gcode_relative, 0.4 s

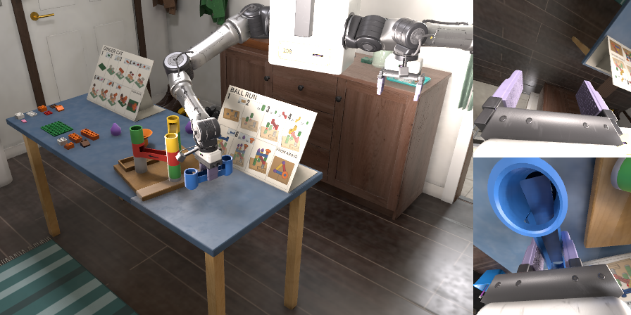R 541 -152 75, 0 0 -100, -40 -92 0, 32. L 354 405 420, 0 0 -100, 0 -100 0, 94. Base. Camera 1674 603 915, -76 -43 -50, -49 87 -1

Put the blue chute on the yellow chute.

T1 G91 G1 X-2.6 Y-12.5 Z102.1 A-0.4 B-0.2 C-0.5 S20.2
